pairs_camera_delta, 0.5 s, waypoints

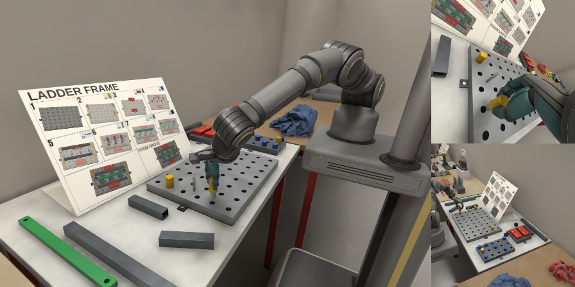R -6 105 611, -2 93 37, -24 -37 90, 17, tips 12 24 104, 20 54 105, 6 54 105. Base. Camera 388, 3 -93 -37

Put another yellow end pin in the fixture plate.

position x=-2 y=+9 z=+2 rotation rx=-0.1 ry=-0.9 rz=+0.3 grip=-15 thumb thumb_x=+2 thumb_y=+14 thumb_z=-5 index index_x=-1 index_y=-6 index_z=-2 middle middle_x=+0 middle_y=-8 middle_z=-3 | base forward=+0 left=+0 turn_left=+0.0
